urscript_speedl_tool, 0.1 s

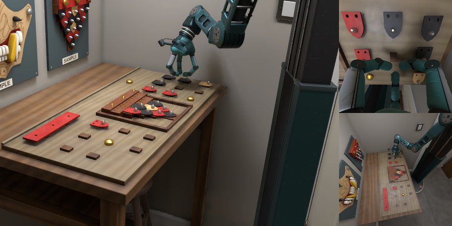R 81 532 1628, 0 100 -1, 79 1 61, 18, tips 0 -17 136, 15 9 136, -15 9 136. Base. Camera 601, 3 39 92, 100 -7 0

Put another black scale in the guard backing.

speedl(in_tool([0.080, 0.174, 0.016, 0.00, 0.02, 0.04]), a=5)
rq_move(224)
set_thumb([0.000, 0.000, 0.000])
set_index([0.000, 0.000, 0.000])
set_middle([0.000, 0.000, 0.000])
set_base([0.000, 0.000, 0.00])
